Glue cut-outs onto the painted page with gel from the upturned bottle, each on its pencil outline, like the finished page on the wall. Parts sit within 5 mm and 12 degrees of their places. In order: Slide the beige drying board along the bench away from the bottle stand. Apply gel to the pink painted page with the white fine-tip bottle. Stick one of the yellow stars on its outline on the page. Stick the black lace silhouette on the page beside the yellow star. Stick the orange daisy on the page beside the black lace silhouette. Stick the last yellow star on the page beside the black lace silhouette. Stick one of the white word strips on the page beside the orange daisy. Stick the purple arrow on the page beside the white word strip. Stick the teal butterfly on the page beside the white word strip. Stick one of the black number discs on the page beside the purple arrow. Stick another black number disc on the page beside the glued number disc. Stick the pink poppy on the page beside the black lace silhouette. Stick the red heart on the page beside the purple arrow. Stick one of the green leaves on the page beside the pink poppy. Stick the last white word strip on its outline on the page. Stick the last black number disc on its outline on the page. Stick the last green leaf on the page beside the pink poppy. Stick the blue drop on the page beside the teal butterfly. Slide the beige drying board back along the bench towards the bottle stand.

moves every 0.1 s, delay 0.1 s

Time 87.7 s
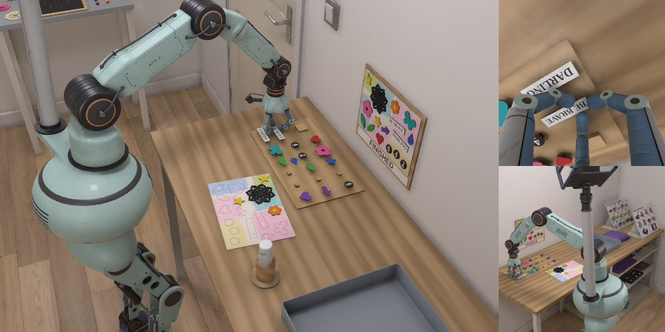C540 R516785635500600500564500577021t500480633i514508633m485510634e463664600

Rt500501498
Rt500503499i497498499m503497498
hold
hold
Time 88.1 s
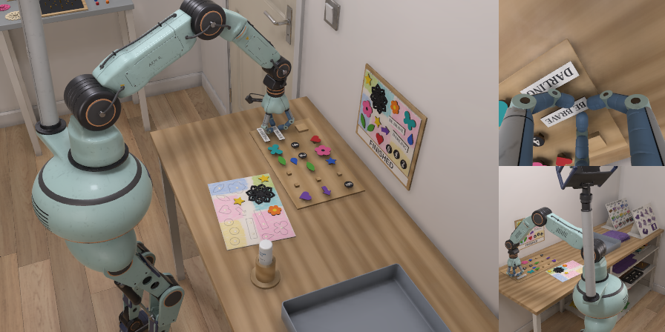C540 R516785635500600500564500577020t500480633i514508632m485509633e463664600

R500495500t500503498
R500489497t500503498i499500500m503496498
R498484487
R496482474
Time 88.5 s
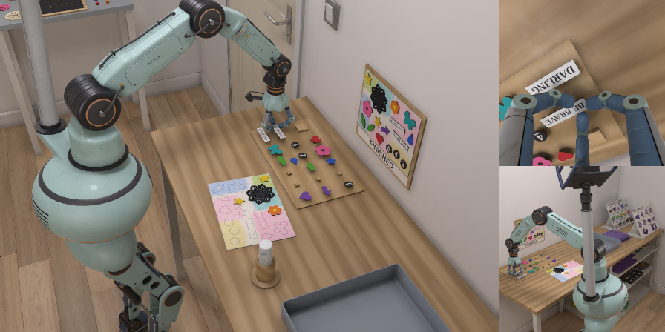C540 R516781632500600500564500577019t500480633i512507632m485510633e462660598

R494485461500501500500
R493491452
R493495449
R493497448499501501500i500499500m504495497
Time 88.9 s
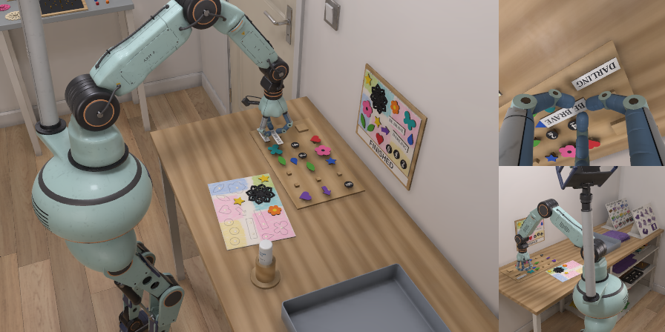C540 R513777613500600501565499576019t500480633i512507632m485510633e461649588

R493499448
R492500448499501500500t500504498m504494497
R492500447i499499499
R492500448500502500500m504494496
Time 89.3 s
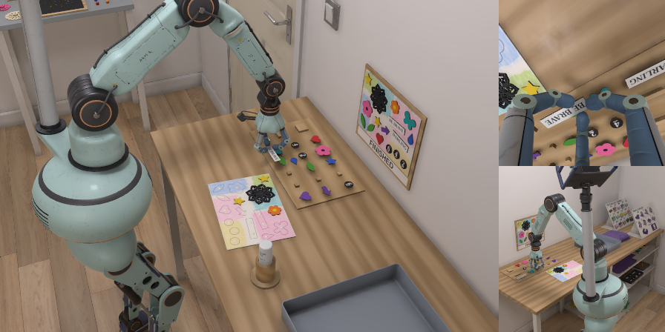C540 R509776590500600500566500575019t500480633i513507632m485509633e461643577

R493501448
R493502448
R492503449499501500500
R492503449
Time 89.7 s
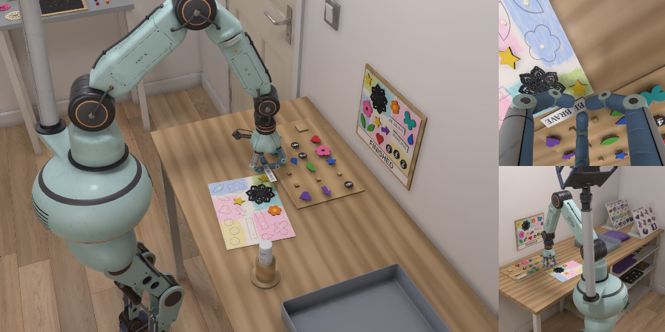C540 R505777568500600501567499574019t500480633i513507632m485509633e462640565

R492504447499501500500
R492505449
R493507452499501500500
R494510456
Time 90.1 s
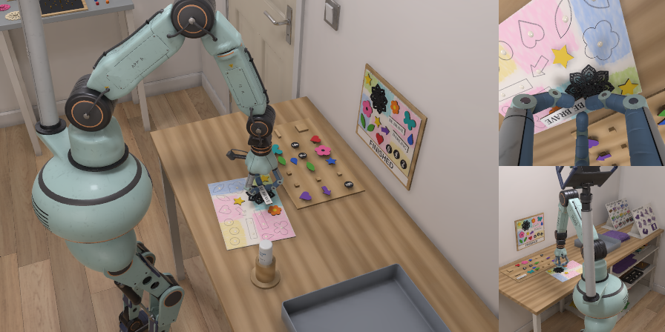C540 R501779546500600501568499573019t500480633i513507632m485509633e463639552

R495513467
R497514479
R498509490
hold
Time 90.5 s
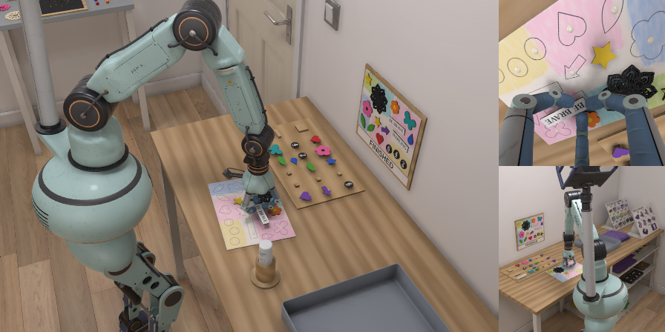C540 R500784535500600500568500573019t500480633i513507632m485509633e465643545

hold
hold
R501504501500501500500
R501508502500502500500
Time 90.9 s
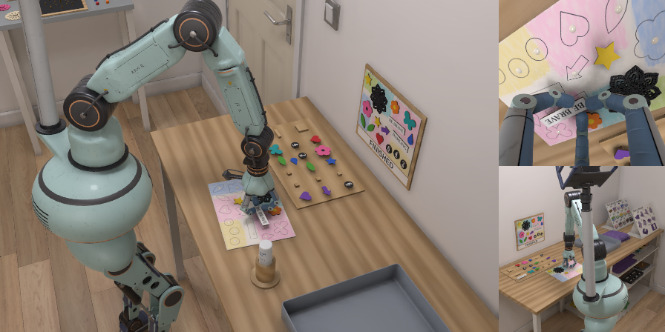C540 R500785536500600500569500573019t500480633i513507632m485509633e466643545

R500508502
R500505501t500503498i499500500m503495497
R500503500t500501499i499500500m501498499
Rt500499500i501501500m499501500
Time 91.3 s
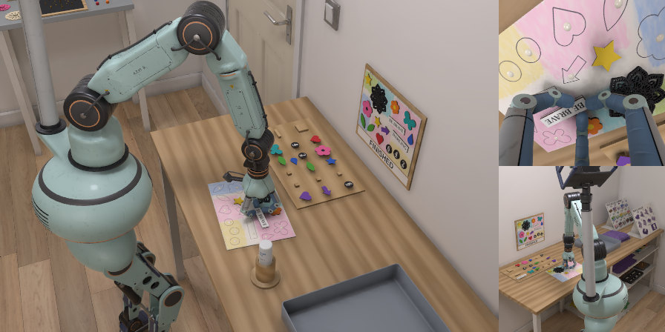C540 R500787536500600500569500572019t500480633i513507632m485509633e467645546

Rt500497500i503502500m497502500
Rt500494500i505503500m495503500
Rt500497500i506504501
Ri505503501
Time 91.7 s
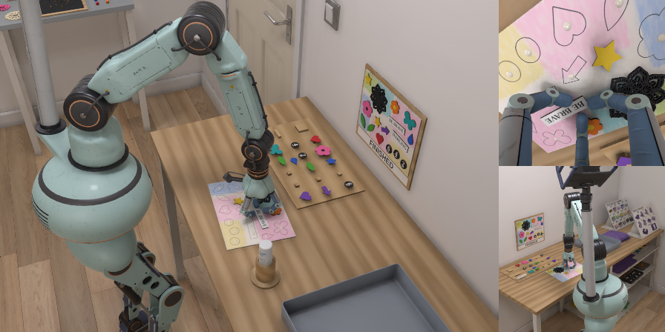C540 R500788536500600500569500572028t500475633i517509632m481511633e467645546

hold
Rt500501500
Ri501501500
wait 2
R500494500
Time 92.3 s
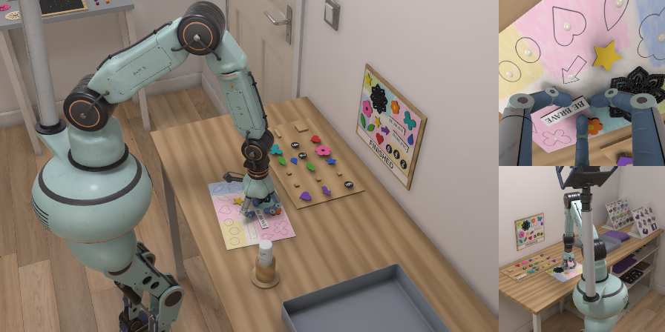C540 R500788536500600500569500572031t500476633i520512632m480512633e467645546

R502488501t500496499i504502500m496502499
R511482504
R523478509t500497500m497501500
R537481514500499500500
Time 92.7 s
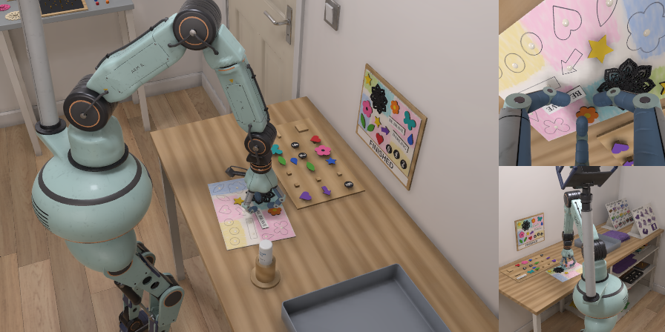C540 R505780538500600500569500572038t500473632i523513633m477514632e464642547

R546487518500498500500
R550492520500497500500
R551494520501497500500
R551496519501498500500
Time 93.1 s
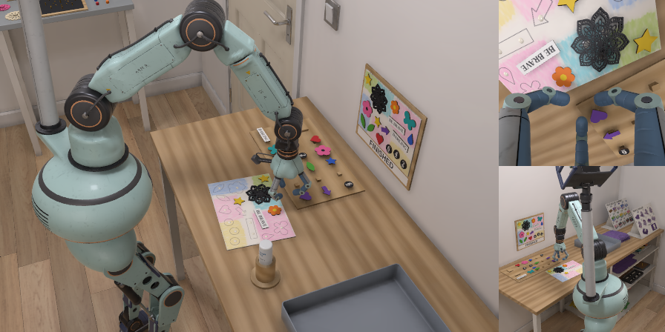C540 R526776545500600500567500574039t500473633i524514633m476514633e469648552

R550499519500498500500
R548503519500498499500
R544507518500498499500
R532512512
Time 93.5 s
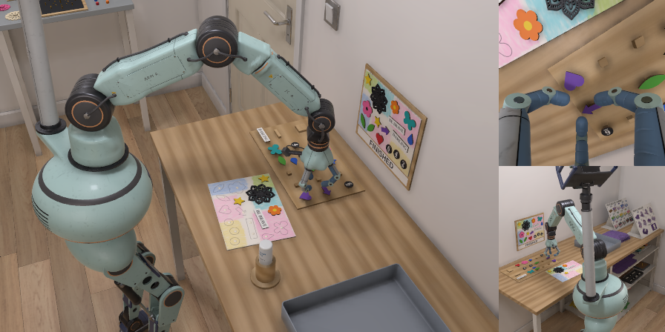C540 R547777553499600500565501576039t500473633i524514633m476514633e477663555

R520515507
R509510503
hold
R500500500
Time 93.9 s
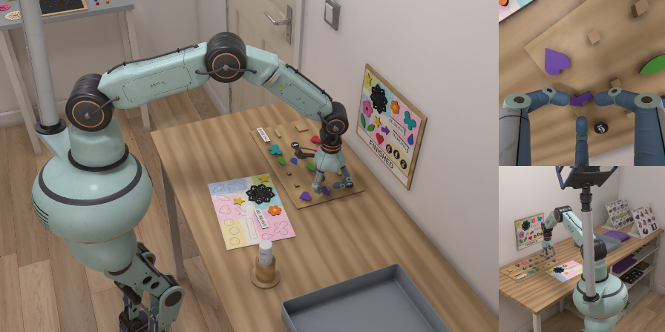C540 R552781555499600500564501577039t500473633i524514633m476514633e480670556

hold
R500501499
R500505500
R500510500500499500500
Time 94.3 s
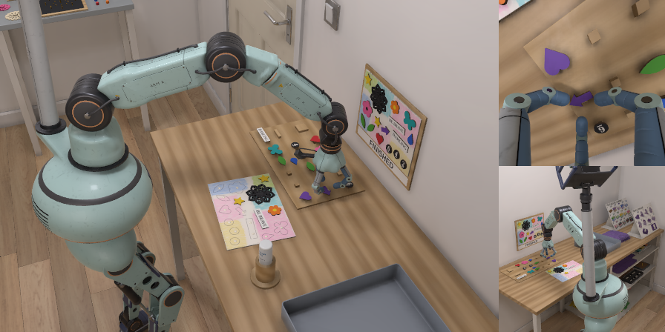C540 R552782555500600500564500576039t500473633i524514633m476514633e480671556

R500510500
R500509500
R500506500
hold
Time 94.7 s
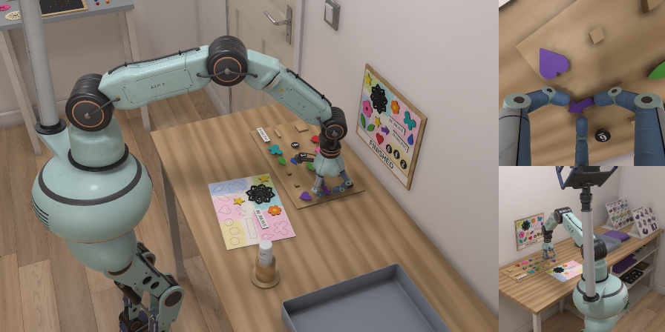C540 R552786555500600500564500577039t500473633i524514633m476514633e481673556

hold
R500500500t500508500i495497500m505497500
Rt500513500i490494500m511494500
Ri490494500
Rt500500499i499499499m502499499
